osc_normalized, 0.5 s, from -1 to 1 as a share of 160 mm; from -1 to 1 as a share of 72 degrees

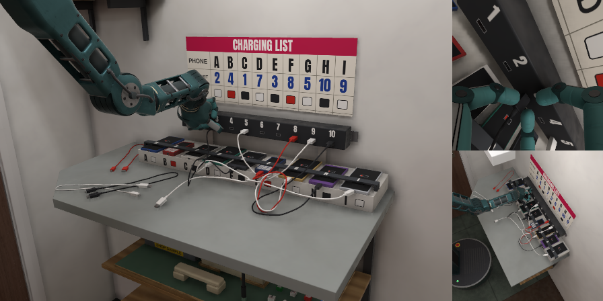R 667 247 142, 79 28 -54, 55 -71 45, 24, tips 0 -20 136, 18 10 135, -17 10 136. Base. Camera -91 -786 491, 58 75 -33, 78 -62 -3

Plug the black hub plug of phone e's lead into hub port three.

[-0.038, -0.017, -0.001, 0.000, 0.000, 0.000, 0.63, 0.000, 0.008, 0.000, -0.016, -0.013, 0.007, 0.000, 0.000, 0.000, 0.000, 0.000, 0.000]
